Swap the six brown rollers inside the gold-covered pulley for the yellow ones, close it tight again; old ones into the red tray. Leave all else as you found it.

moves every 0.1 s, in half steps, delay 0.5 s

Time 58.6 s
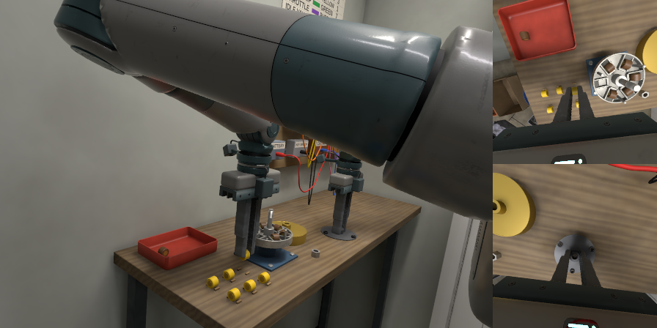C510 R576584485500600500565500576024e657498501 L505571416500600500577500564015e463475347

L540506567500618500500
L538530563502592501500
L527544542502558501500
L516548522
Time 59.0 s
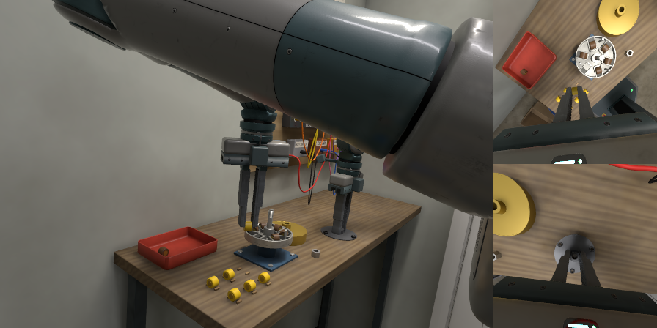C510 R576584485500600500565500576024e657498501 L506557418500600500600500500015e464472347

L508536507
hold
hold
hold
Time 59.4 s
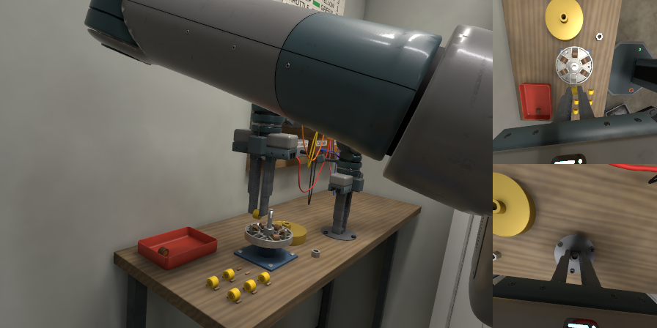C510 R576584485500600500565500576024e657498501 L512558428500600500582499442015e468478358

hold
L500506497
L500514497500502500500
L498520499
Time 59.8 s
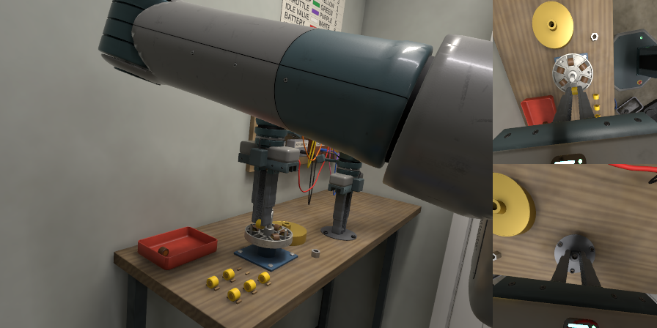C510 R575584485500600500565500576024e657498501 L513563430500600500576500436015e468481360

L498522499
L498524499
L500524500
L501520498
hold
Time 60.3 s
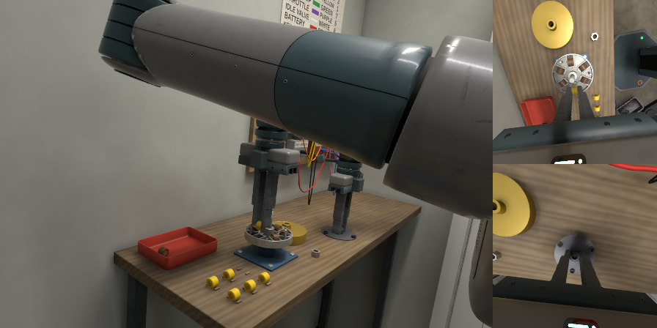C510 R576584485500600500565500576024e657498501 L514565430500600500576500435015e468482360

hold
hold
L500498497500500500503
L500494497
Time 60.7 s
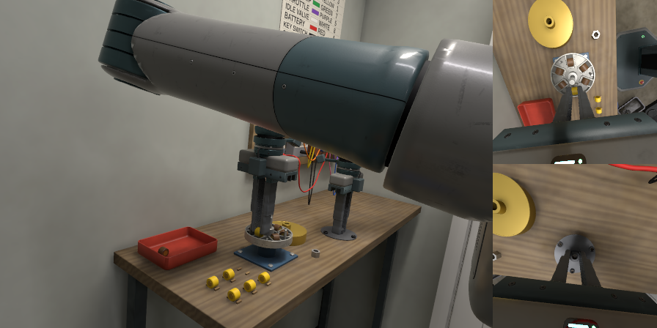C510 R576584485500600500565500576024e657498501 L513568431500600500576500435015e468484361

L500484497e503488500
L498470499e504478498
L498448499
L501430496500504500500
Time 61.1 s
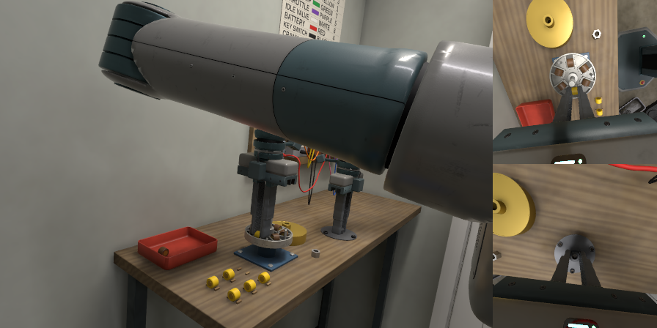C510 R576584485500600500565500576024e657498501 L513570431500600500576500435015e468485361

L509426481502526501500
L520438467502552501507
L541470475500578500500
L555500492500588500500e513514527
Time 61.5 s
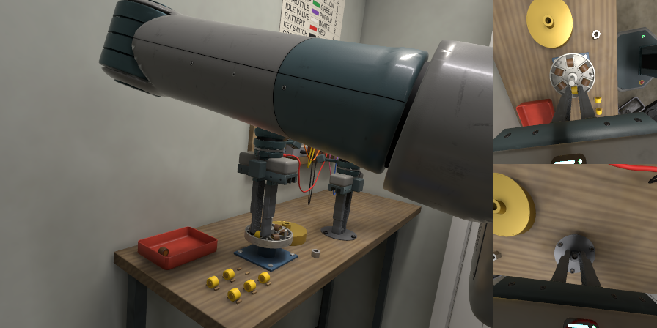C510 R576584485500600500565500576024e657498501 L513568431500600500576500435017e468482361

L550532504500570500500e517530539
L533552508500542500500e511536530
L513560503e503538518
L504560501
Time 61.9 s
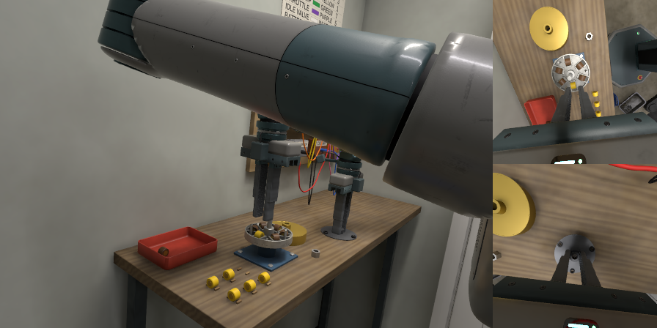C510 R576584485500600500565500576024e657498501 L514558429500600500569500427025e468478359

L501544498
L501530498
L500514497
L500506497500500500490
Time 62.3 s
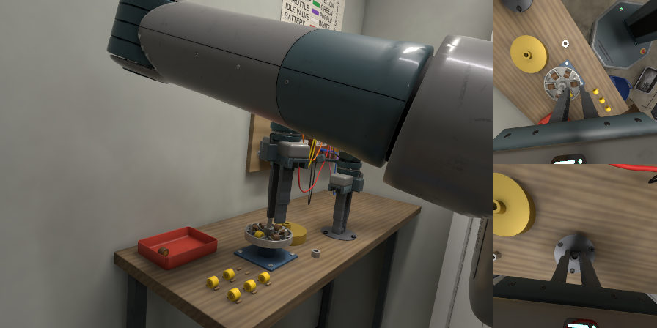C510 R576584485500600500565500576024e657498501 L522562429500600500534500406025e470482363

hold
hold
hold
L500500497500500500495
